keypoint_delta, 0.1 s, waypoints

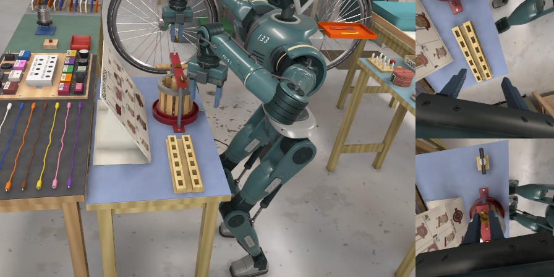R -68 602 1477, 0 100 0, 96 0 28, 17. L 48 611 1036, 1 100 0, 92 0 -40, 70. Base. Camera 872, 6 59 81, 100 -9 0

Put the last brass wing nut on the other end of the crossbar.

R497508489516499502483499496 L499500501500500500500500499 B500500500
